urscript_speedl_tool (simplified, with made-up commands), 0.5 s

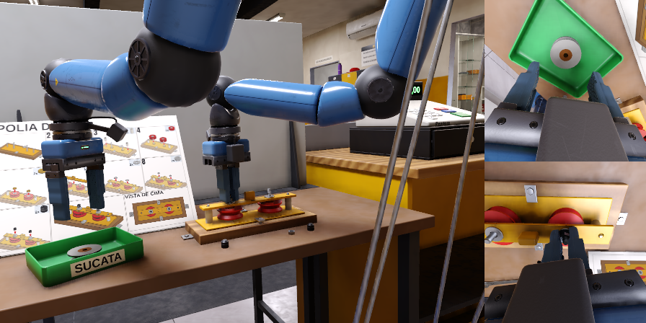R -37 166 776, 1 100 0, -81 1 -58, 13. L -298 142 625, 0 100 0, 37 0 93, 70. Base. Camera 245, -1 12 99, 100 5 0

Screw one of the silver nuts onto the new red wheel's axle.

right: speedl(in_tool([0.000, -0.001, 0.001, -0.01, 0.01, 0.85]), a=5)
right: rq_move(254)
left: speedl(in_tool([0.000, 0.000, 0.000, 0.00, 0.00, 0.00]), a=5)
left: rq_move(66)
set_base([0.000, 0.000, 0.000])
